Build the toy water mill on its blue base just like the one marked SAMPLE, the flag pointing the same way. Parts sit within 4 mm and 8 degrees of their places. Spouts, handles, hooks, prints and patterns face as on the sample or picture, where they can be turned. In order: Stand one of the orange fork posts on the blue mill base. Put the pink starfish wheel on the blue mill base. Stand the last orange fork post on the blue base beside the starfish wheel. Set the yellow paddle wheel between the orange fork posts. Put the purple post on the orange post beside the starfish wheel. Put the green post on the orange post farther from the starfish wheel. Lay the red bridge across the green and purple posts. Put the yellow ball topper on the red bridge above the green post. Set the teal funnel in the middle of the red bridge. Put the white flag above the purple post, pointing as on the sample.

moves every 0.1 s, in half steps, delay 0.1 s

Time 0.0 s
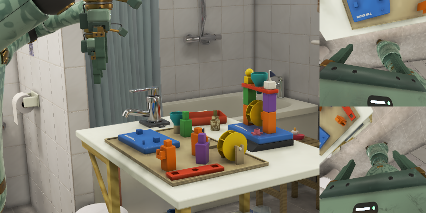C512 R464540546499600500507500400110e453496476 L450563639501600500507500400110e388524674

hold
B501499500
B504498500
B509496500
R501500498 L501500498 B513493500
B517491500
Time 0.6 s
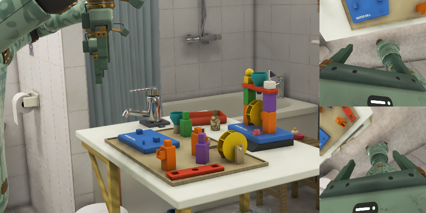C512 R467540545500600500507500400110e455496475 L452563638501600500507500400110e390524674

B520489500
B523488500
B525487501
B526486501
B527486500
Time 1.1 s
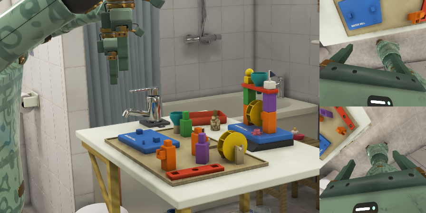C512 R479540540499600500507500400110e466496470 L464563633501600500507500400110e401524669

B527486500
B526487500
B524487500
B521489500
B518490500
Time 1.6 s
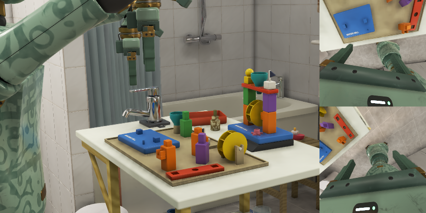C512 R493541534499600500507500400110e480496464 L478563627501600500507500400110e415524662

B515492500
B511494500
B506497500
hold
hold
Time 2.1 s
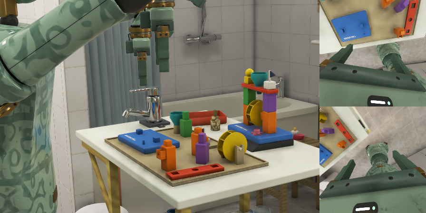C512 R499541531499600500507500400110e488496460 L485563624500600500507500400110e423524659

hold
hold
L520510498500512500500
L541522497500524500500
L565536496500540500500e554486487
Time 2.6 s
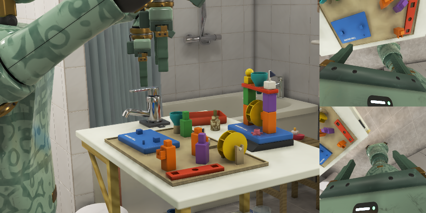C512 R499540531499600500507500400110e488496460 L488565624500600500499500400110e426523658

L585548494500554500460
L595556494500562500460
L595556494501564498460
L590558493500564497483
L587562494500564497500
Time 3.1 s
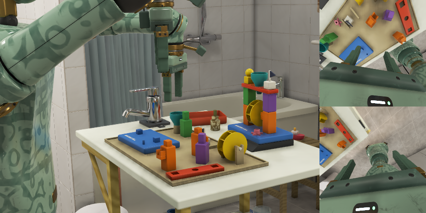C512 R499540531499600500507500400110e488496460 L509578622499600500453500412056e442521653

L578568496500562497500
L562570496500556497500
L538558497500538497500
L516542500501520498500
L503522500501508498500
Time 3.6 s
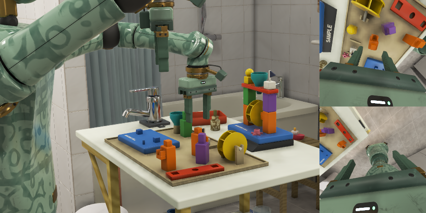C512 R499540531499600500507500400110e488496460 L525594622499600500419499441056e458529646

hold
hold
hold
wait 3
L497496500
hold
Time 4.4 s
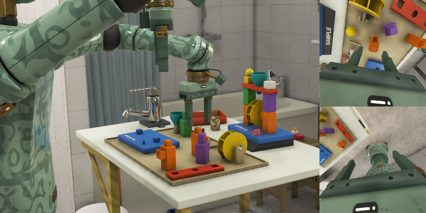C512 R499540531499600500507500400110e488496460 L525596621500600500418500443056e458530646

hold
hold
L498500496498494499500
L498502493498490499500
L498516496498492499500
L498532499
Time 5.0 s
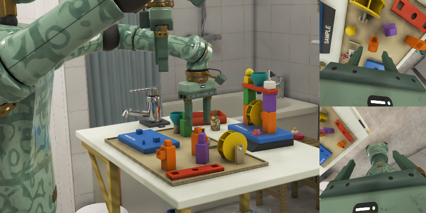C512 R499540531499600500507500400110e488496460 L525597621501600499421500439056e458530646

L498546499
L498548499
L498534499
L498516499
L500504500501500498500
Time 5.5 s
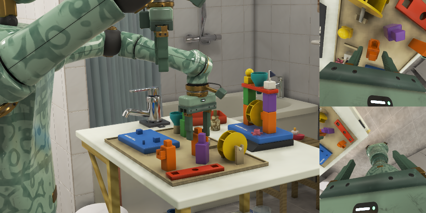C512 R499540531499600500507500400110e488496460 L525607621501600499421500439056e459535646

hold
hold
L497498500500500500460
L498498499500500500460
L498498499500500500460e501492498
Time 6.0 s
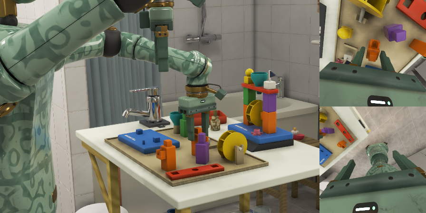C512 R499540531499600500507500400110e488496460 L525607621501600499421501439032e459535646

L500500500500500500490
L499496502500500500490
L493478505500502500490
L486458514
L464444535500504500500
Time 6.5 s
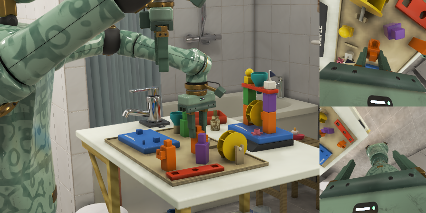C512 R499541531499600500507500400110e488496460 L524604622501600499420501439030e458533646

L442442556500506500500
L431450570500506500500
L426460576500506503500
L423470576500506503500
L421476578500506503500
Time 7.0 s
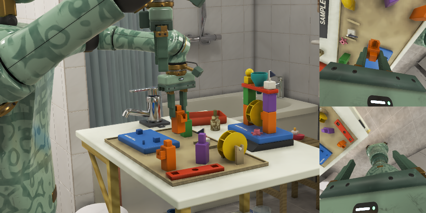C512 R499540531499600500507500400110e488496460 L509592638501600499418501443030e440531656

L421480578499506502500
L420482580502506501500
L419488581502506501500
L421494578502506501500
L428508570
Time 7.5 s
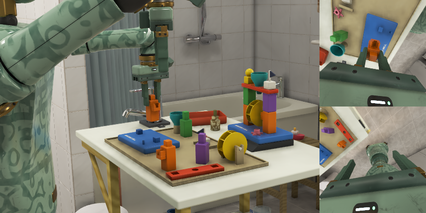C512 R499540531499600500507500400110e488496460 L488587658501600499414501448030e417537661

L439520559502504501500
L463530537
L483532515
L496520502e497510497
hold
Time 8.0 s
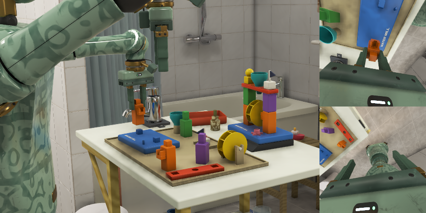C512 R499540531499600500507500400110e488496460 L478594668501600500413501450030e405542660

hold
hold
L501506498498502499500
L504512498
L504512498
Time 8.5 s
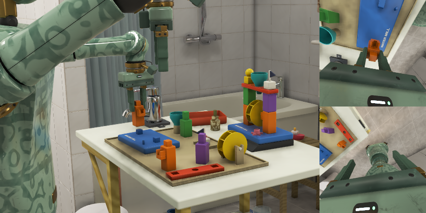C512 R499540531499600500507500400110e488496460 L478595668501600499413501451030e405542660

L501510498
L500512500
L500516500
L498524499
L498530499
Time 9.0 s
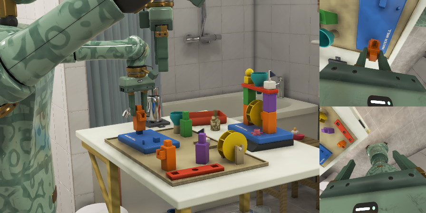C512 R499540531499600500507500400110e488496460 L479599668501600499413501451030e406542660

L500532500
L500530500
L498526499
hold
L498514499
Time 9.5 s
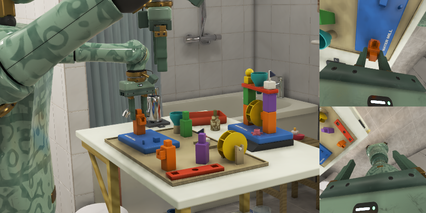C512 R498540531500600500507500400110e488496460 L479602668501600499413501451030e407542660

L498504499
L500500500
hold
L500500500500500500500
hold
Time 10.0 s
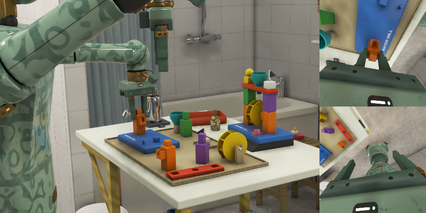C512 R499540531499600500507500400110e488496460 L479602668501600499413501451030e406542660

hold
L498500499500500500520
hold
hold
hold
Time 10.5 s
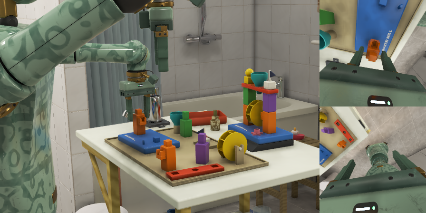C512 R499540531499600500507500400110e488496460 L478602668501600499413500451050e406542660

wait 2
L500478500
L503454500
L515438497
L531440494
L559464491
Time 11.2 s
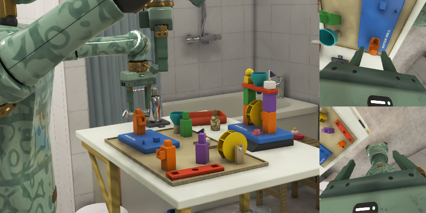C512 R499540531499600500507500400110e488496460 L481592668501600499413500451050e407541660

L581492489500502500491
L595512487500504500500e595464494
L601522486e604466486
L604526486501502498500e607474476
L604530486501502498500e606488467
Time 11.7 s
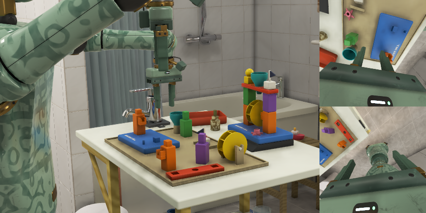C512 R499540531500600500507500400110e487496460 L503592665500600499412499453041e429533659

L604534486501504498500
L598538487
L587546488
L574552491503502497500
L546548494
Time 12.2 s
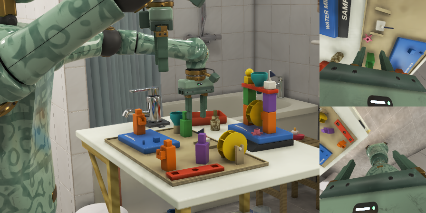C512 R499540531499600500507500400110e488496460 L529603662500600499411499454041e457535647

L518538499501502498500
L503520503
hold
hold
hold
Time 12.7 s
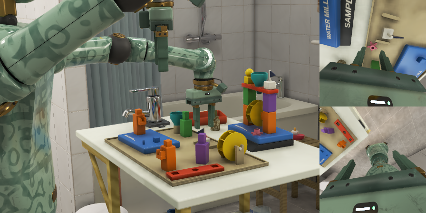C512 R499540531499600500507500400110e488496460 L533609661500600499410500456041e465540642

L500514500501498498500
L497528500
L497538500
L499538502501500498500
L500526500
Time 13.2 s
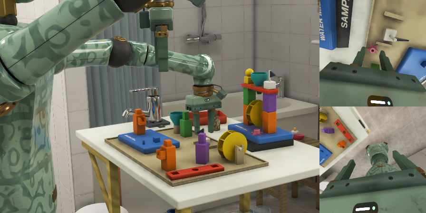C512 R499540531499600500507500400110e488496460 L533615661501600500411501455041e465542641

L498512499
L498504499
hold
hold
hold
L498498499500500500472
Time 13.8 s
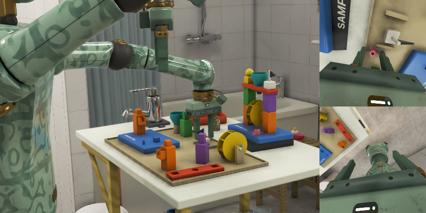C512 R499540531499600500507500400110e488496460 L533618661502600500411502455041e465544641

hold
hold
hold
L496488499
L488468496500498500500e483472517
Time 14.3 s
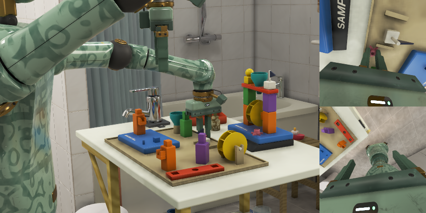C512 R499540531499600500507500400110e488496460 L533618661502600500411502455016e465544641

L470450486500488500500
L441442471497476500500
L419448460497468500500
L407458453499464502500
L401468451499462502500
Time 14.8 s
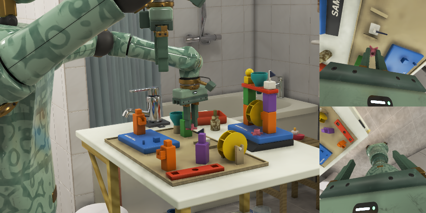C512 R499540531499600500507500400110e488496460 L520606655502600500421502439016e451535651

L401472451497462503500
L399478449497464503500
L399482449497464503500
L404492453499466502500
L417506459499468502500
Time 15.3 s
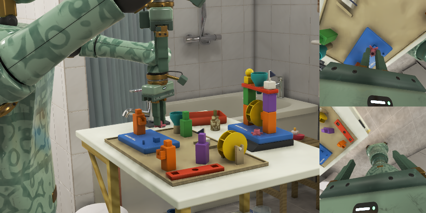C512 R499540531499600500507500400110e488496460 L494600642502600500445501417016e426536660

L440520469499476504500
L467530486499486504500
L488528496499494502500
hold
hold
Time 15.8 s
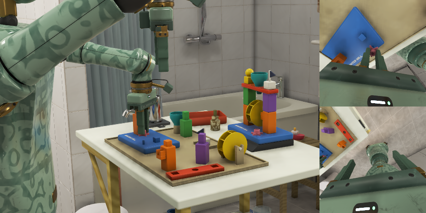C512 R499540531499600500507500400110e488496460 L483606636500600499458499409016e416539661

hold
L500508500501498498500
L500516500
L498520499
L498518499
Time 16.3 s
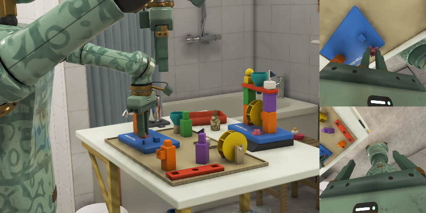C512 R499540531499600500507500400110e488496460 L483608636501600500459500409016e416540661

L499518502
L499518502
L498516499
L498510499
L500506500
